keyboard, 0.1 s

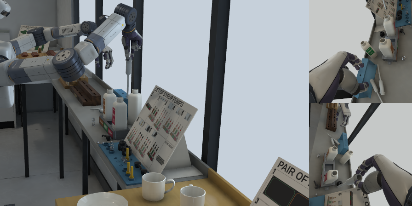R -104 267 1824, 1 100 6, 21 -6 98, 16, tips 14 32 124, 23 62 125, 6 65 126, -10 43 56, -22 42 51. L -265 380 2233, -1 100 -1, -88 0 47, 43, tips 15 -18 124, 23 -76 125, 6 -76 125, -10 -40 66, -21 -40 59. Base. Camera 659, 1 25 97, 100 -4 0

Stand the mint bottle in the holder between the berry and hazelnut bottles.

R> x15 L> d16 f4 s11 q1 thumb -1 -1 -1
